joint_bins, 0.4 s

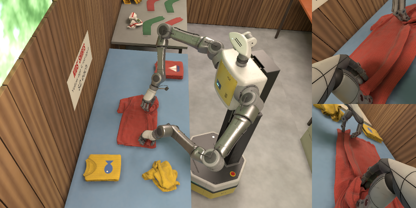R joints 75 68 -122 117 -3 -25 97, 541 -222 38, 0 0 -100, 82 58 0, 37, tips 14 24 134, 25 77 135, 7 77 135, -11 77 131. L joints 51 42 -74 104 35 -50 43, 629 62 27, 0 1 -100, -76 65 1, 37, tips 14 -24 134, 25 -77 135, 6 -77 135, -11 -77 131. Torso joints 740. Base. Camera 946 1076 1590, -22 -63 -74, -96 29 4

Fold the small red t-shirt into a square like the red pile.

142 134 123 139 143 117 129 88 128 128 128 128 128 128 128 128 128 128 128 128 138 118 126 107 138 135 121 88 128 128 128 128 128 128 128 128 128 128 128 128 131 128 128 128
